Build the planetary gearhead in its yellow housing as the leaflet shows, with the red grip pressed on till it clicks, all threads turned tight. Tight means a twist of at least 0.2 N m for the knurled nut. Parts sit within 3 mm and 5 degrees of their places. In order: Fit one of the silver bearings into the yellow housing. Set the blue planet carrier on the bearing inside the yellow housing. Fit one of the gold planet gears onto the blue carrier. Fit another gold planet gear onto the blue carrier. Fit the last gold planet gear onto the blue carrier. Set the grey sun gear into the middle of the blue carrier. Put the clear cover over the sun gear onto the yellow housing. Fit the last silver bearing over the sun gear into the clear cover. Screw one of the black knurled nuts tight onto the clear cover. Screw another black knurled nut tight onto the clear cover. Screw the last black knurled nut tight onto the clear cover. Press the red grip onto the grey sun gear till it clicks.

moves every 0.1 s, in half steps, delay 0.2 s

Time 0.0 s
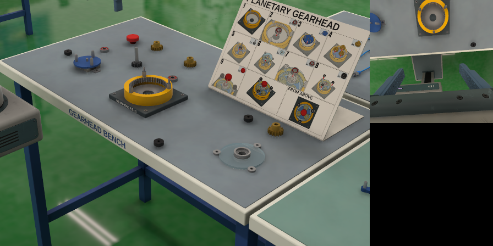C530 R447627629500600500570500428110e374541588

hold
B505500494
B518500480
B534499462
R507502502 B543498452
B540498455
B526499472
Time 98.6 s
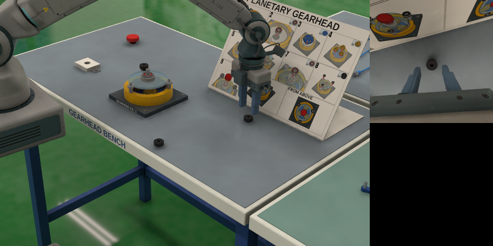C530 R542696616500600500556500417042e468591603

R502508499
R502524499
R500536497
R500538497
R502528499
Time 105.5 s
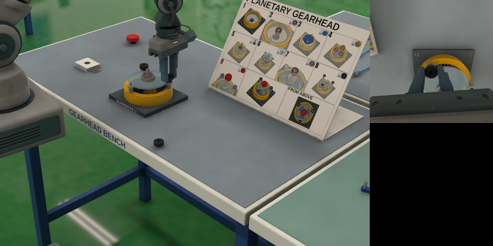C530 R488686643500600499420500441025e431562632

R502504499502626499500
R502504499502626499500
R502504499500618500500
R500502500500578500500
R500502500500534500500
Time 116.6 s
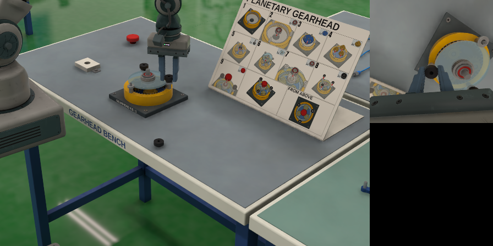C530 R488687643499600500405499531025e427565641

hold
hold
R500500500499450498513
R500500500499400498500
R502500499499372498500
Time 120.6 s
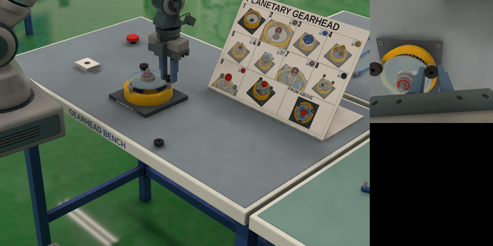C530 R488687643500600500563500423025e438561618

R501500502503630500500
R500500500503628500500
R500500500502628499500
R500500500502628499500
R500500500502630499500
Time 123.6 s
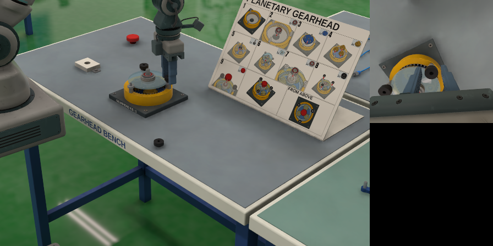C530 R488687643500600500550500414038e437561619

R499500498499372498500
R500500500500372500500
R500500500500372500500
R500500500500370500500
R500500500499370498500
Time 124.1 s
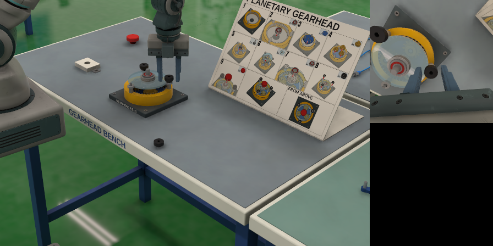C530 R488687643500600500598500519038e444562606

R500500500499372498500
R500502500500372500500
R499500498500388500462
R500500500500470500500
R500500500500562500500
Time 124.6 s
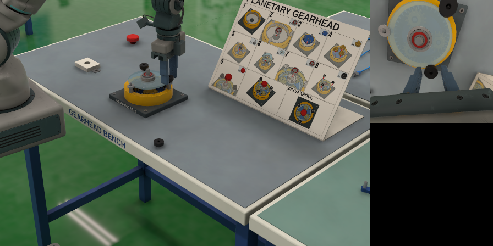C530 R488687643500600500537500593038e448565597

R500500500500618500500
R500500500500630500500
R500500500501630502500
R500500500501630502500
R500500500500630500500
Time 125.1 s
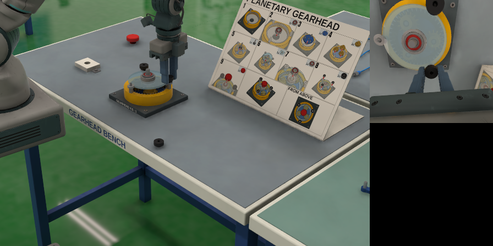C530 R488687643500600500571500571025e446564602

R501500502500630500500
R501500502500628500500
R501500502501628502500
R501500502501630502500
R501500502501630502500
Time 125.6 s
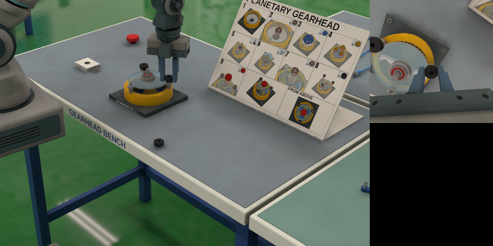C530 R488687643500600500595500467025e441561612

R501500502503630500500
R501500502503628500500
R503500500503628500500
R503500500503628500500
R503500500502630499500
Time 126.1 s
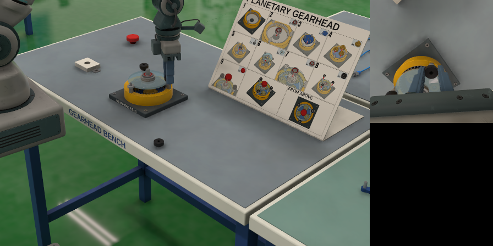C530 R488687643500600500501500400025e435561624

R503500500502630499500
R502500499502630499500
R502500499502630499500
R502500499502630499500
R502500499502630499500
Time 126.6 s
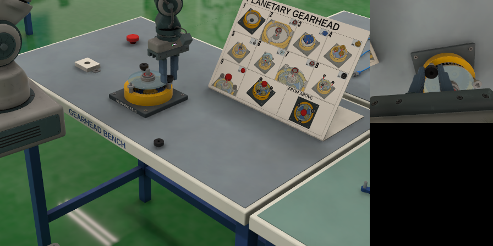C530 R488688643500600500416499445025e431562633

R500500500500630500500
R500500500500622500500
R500500500500582500500
hold
R500500500500510500500
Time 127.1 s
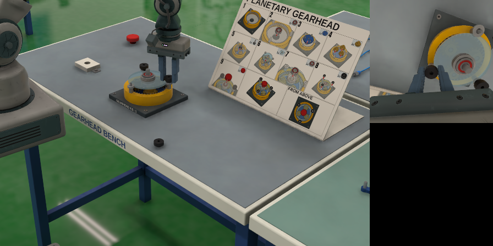C530 R488687643500600500413500549026e427566643

hold
hold
hold
R500500500500500500513
hold
hold
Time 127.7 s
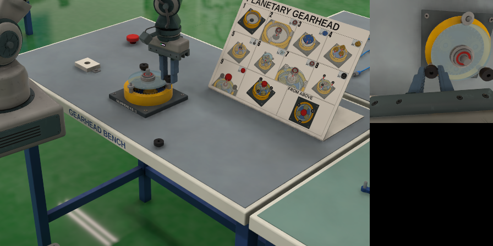C530 R488687643500600500422500562025e426566645

hold
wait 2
R498482497
R496464491500496500500
R484460472500468500500
R470472450500434500500
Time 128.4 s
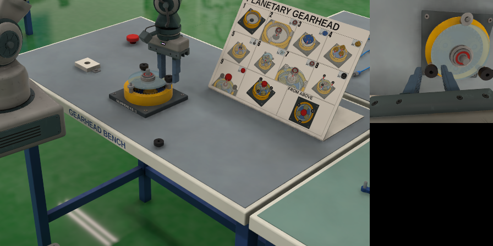C530 R487684643500600500421500561038e424564643

R460488427500406500500
R458500411499394498500
R463512398497388500500
R469520390498386501504
R484526384498386501500
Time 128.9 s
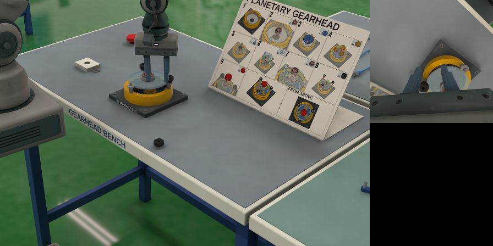C530 R478682625501600500400501490038e423554626

R498530381500386500500
R514532384500386500500
R525534391498386501500
R530534404497390500500
R529532423497402500500
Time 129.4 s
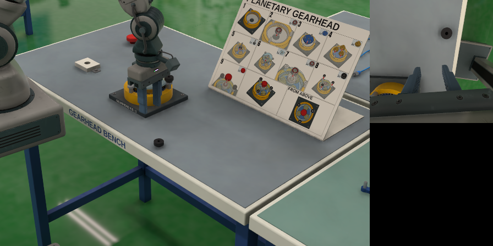C530 R478689597500600501453500412042e433555604

R525528443499428498500
R518524461500456500500
R510516480500480500500
hold
hold
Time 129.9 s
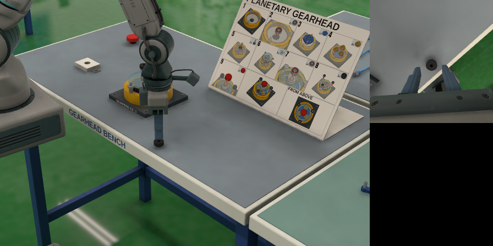C530 R483696584500600500506500400042e441559592

hold
R497514502
R494530505
R495538506
R497534502
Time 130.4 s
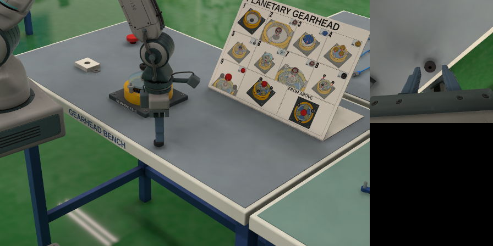C530 R482698584500600500507500400042e442560591

R500522500
R500510500500500500460
R500500500500500500460
R498498501500500500463
hold
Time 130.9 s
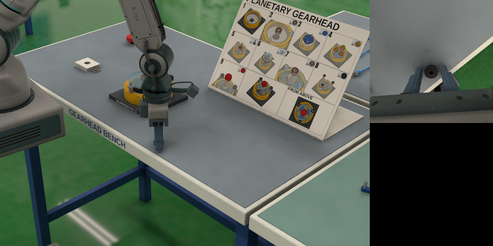C530 R482703584500600500507500400025e447564591

R500500500
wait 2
R498480504500494500500
R494462512500484500500
R489452526500452500500
R485456539500418500500
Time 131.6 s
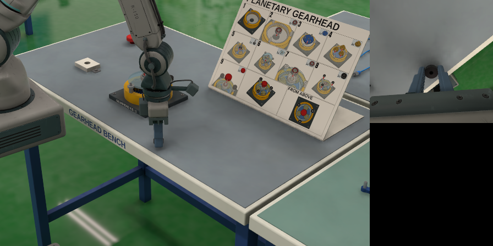C530 R482701585500600500509500400025e446564591

R482458549500392500500
R475460557500384500500
R473460563500380500500
R472462569500380500500
R470464573500380500500
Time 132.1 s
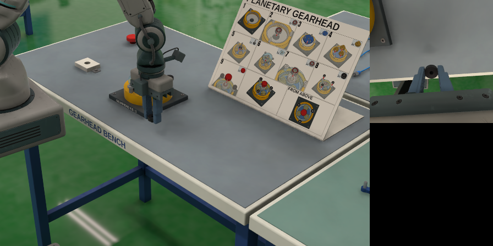C530 R477690596500600500577500436025e435556591

R467468575500380500500
R468472577500380500500
R468474577500380500500
R468476574500380500500
R469480571500380500500
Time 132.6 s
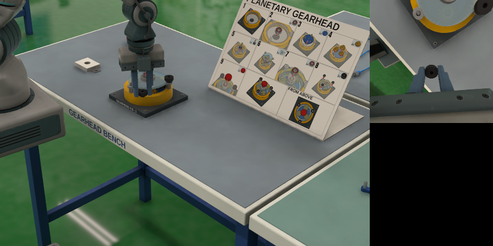C530 R470681616500600500590500544025e426550592

R472488566500380500500
R475494559500382500500
R479500551500388500500
R481506542500402500500
R489520531500434500500
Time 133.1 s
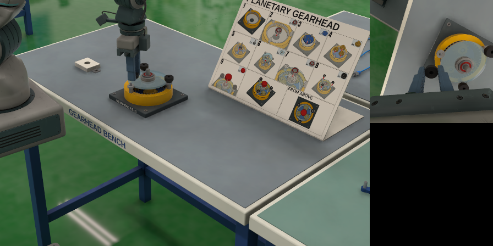C530 R464678631500600500518500598025e426550592

R493528520500466500500
R496524511503488500500
hold
R499500498500500500500
hold
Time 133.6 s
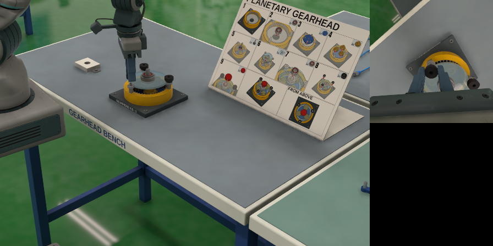C530 R461683637500600501477499597025e433554592

R500500500
R499504498
R499512498
R498516501
R500516500
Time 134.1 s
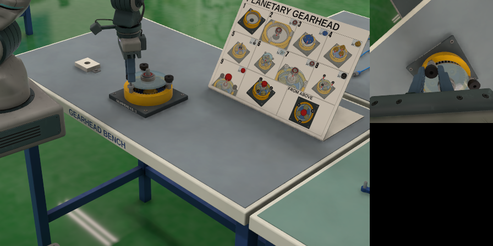C530 R461683637500600500477500597025e433554592

R500512500
hold
hold
R499502498500548500500
R499502498500594500500
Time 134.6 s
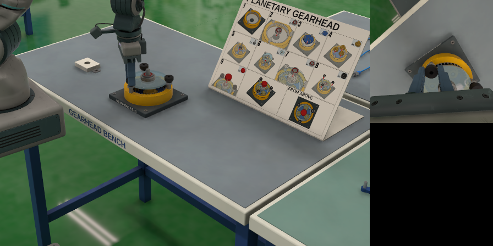C530 R461686637500600500477500597025e435555594

R499502498500622500500
R498502501501624502500
R498502501501626502500
R498502501501626502500
R498502501500626500500
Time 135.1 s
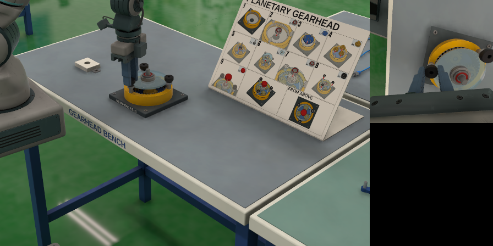C530 R461686637500600500556500583025e431553600

R498502501502626499500
R498502501503626500500
R500502500503626500500
R500502500500626500500
R501502502500626500500
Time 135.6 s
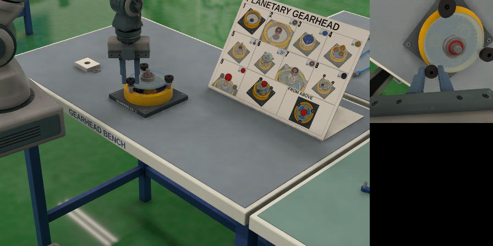C530 R461686637500600500600500491025e427552608

R501502502500626500500
R501502502502624499500
R501502502503624500500
R501502502503626500500
R501502502503626500500
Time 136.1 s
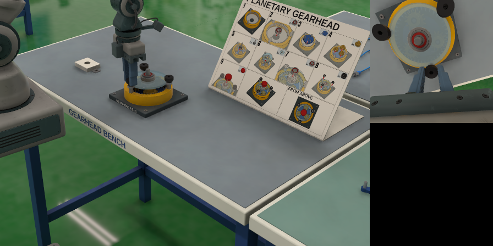C530 R461686637500600500540500408025e423551616

R501502502503626500500
R501502502502626499500
R502502499502626499500
R502502499503626500500e489504521
R502502499502626499500
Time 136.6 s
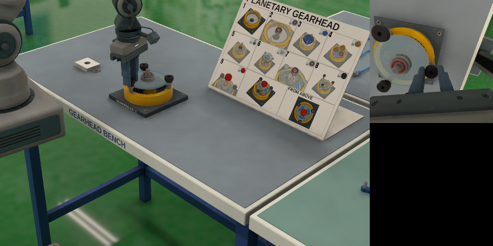C530 R461686637500600499431499428025e418552625

R502502499502626499500
R502502499502626499500
R502502499502626499500
R502502499502618499500
R502502499500578497500
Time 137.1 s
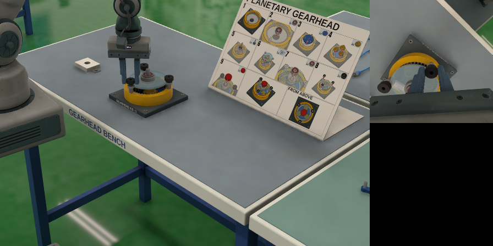C530 R461686637499600500401499516025e415553631

hold
hold
hold
R500502500499452498513
R500502500499402498500
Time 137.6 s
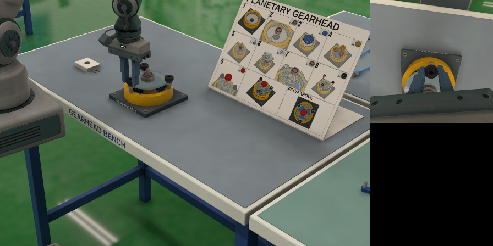C530 R461686637500600500418500557025e412555636

R500502500500372500500
R500500500500370500500
R501500502500372500500
R500500500499372498500
R500500500499372498500
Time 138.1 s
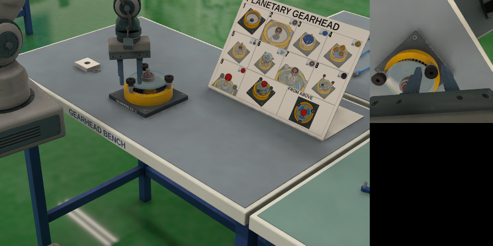C530 R461687637500600500404500474038e416553629

R500498500500370500500
R500498500500370500500
R500500500500370500500
R500500500500372500500
R500500500500372500500
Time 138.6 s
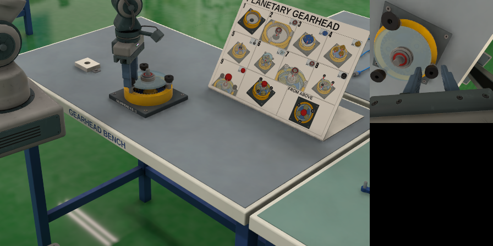C530 R461686637500600500481500402038e420552621

R502500499499372498500
R500500500499370498500
R500500500497370500500
R500500500498372501500
R500500500500372500500
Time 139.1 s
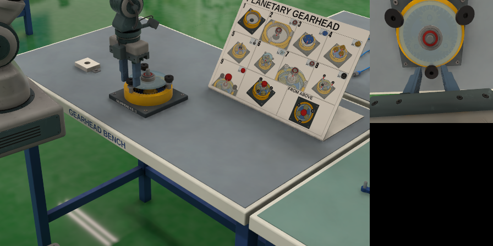C530 R461686637500600500580500440038e424551613

R500500500500372500500
R499500498500370500500
R500500500500370500500
R500500500499372498500
R500500500499372498500
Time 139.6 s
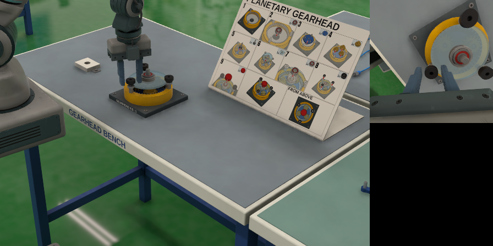C530 R461686637500600500589500546038e429552606

R500500500500372500500
R502500499500388500462
R500500500500470500500
R498502501500562500500
R498502501500618500500
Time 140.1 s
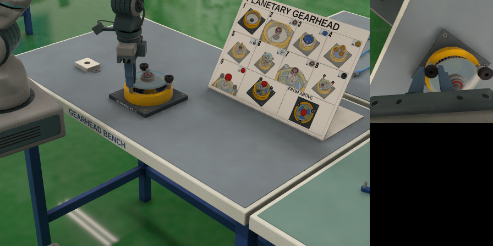C530 R461686637500600500511500599025e434555597

R498502501500630500500
R498502501501632502500
R498502501501632502500
R498502501500632500500
R500502503500632500500
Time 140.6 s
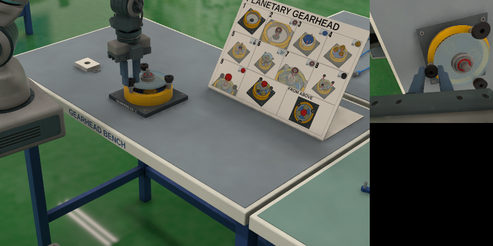C530 R461686637500600500592500540025e429552605

R500502503503632500500
R500502503503632500500
R500502503502632499500
R501502502500632500500
R501502502503632500500
